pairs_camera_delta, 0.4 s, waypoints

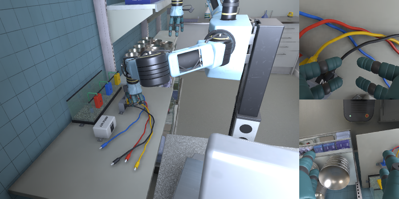R 152 -386 1061, 5 86 51, -36 49 -79, 112, tips 19 -66 131, 19 66 131, -19 66 131, -19 -66 131. L -72 29 954, 5 85 52, 43 45 -78, 20, tips 19 18 109, 19 -18 109, -19 -18 109, -19 18 110. Base. Camera 1465, -5 -86 -51

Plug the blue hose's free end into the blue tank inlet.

R: position x=+0 y=+0 z=+0 | L: position x=-12 y=+58 z=-78 rotation rx=-1.8 ry=-22.2 rz=-13.6 thumb thumb_x=+0 thumb_y=+0 thumb_z=+1 index index_x=+0 index_y=+0 index_z=+0 middle middle_x=+0 middle_y=-1 middle_z=+0 ring ring_x=+0 ring_y=+0 ring_z=-1 | base forward=+0 left=+0 turn_left=+0.0
